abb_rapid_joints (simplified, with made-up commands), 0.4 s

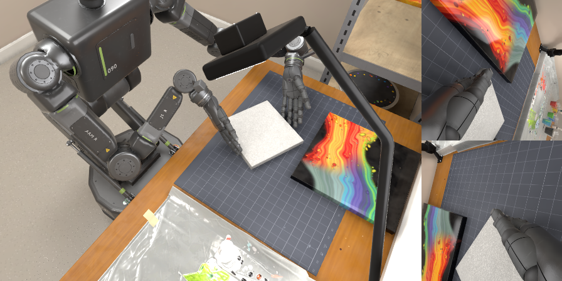R joints 43 -1 -62 113 -16 -96 171, 491 108 93, 74 65 -20, 39 -64 -66, 28, tips 56 104 74, 26 141 100, 5 154 102, -18 145 98, -39 121 87. L joints 36 34 0 81 98 -83 72, 554 237 107, -6 -99 15, -63 16 76, 29, tips 56 -104 74, 26 -141 100, 5 -154 102, -18 -145 97, -40 -122 87. Torso joints 187. Camera 730 -444 810, -32 48 -81, 82 57 1
T_ROB_R: MoveAbsJ [43.0,-1.3,-62.3,112.9,-16.3,-96.2,170.8], v10, fine, tool0;
T_ROB_R: g_MoveTo 28.2;
T_ROB_R: Set_thumb [55.9,104.0,74.1];
T_ROB_R: Set_index [26.1,140.7,100.5];
T_ROB_R: Set_middle [4.7,153.6,101.9];
T_ROB_R: Set_ring [-17.5,144.9,97.6];
T_ROB_R: Set_little [-39.4,121.4,87.3];
T_ROB_L: MoveAbsJ [36.4,34.1,-0.4,80.9,98.3,-82.7,71.8], v10, fine, tool0;
T_ROB_L: g_MoveTo 28.8;
T_ROB_L: Set_thumb [55.5,-103.6,74.3];
T_ROB_L: Set_index [26.1,-141.1,100.1];
T_ROB_L: Set_middle [4.6,-153.7,101.8];
T_ROB_L: Set_ring [-17.6,-145.2,97.3];
T_ROB_L: Set_little [-39.6,-121.9,86.8];
Set_torso [187.2];

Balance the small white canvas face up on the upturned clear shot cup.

T_ROB_R: MoveAbsJ [45.5,-3.6,-63.3,108.2,-15.4,-95.1,172.3], v50, fine, tool0;
T_ROB_R: g_MoveTo 28.3;
T_ROB_R: Set_thumb [56.2,104.0,74.4];
T_ROB_R: Set_index [26.8,143.4,96.7];
T_ROB_R: Set_middle [4.8,153.5,102.0];
T_ROB_R: Set_ring [-18.2,144.9,96.4];
T_ROB_R: Set_little [-40.3,123.5,84.1];
T_ROB_L: MoveAbsJ [34.2,33.3,-0.7,85.5,97.2,-80.7,74.4], v50, fine, tool0;
T_ROB_L: g_MoveTo 28.6;
T_ROB_L: Set_thumb [56.1,-103.6,74.3];
T_ROB_L: Set_index [26.8,-143.4,96.7];
T_ROB_L: Set_middle [4.8,-152.9,102.5];
T_ROB_L: Set_ring [-17.6,-145.3,97.2];
T_ROB_L: Set_little [-39.8,-121.3,86.7];
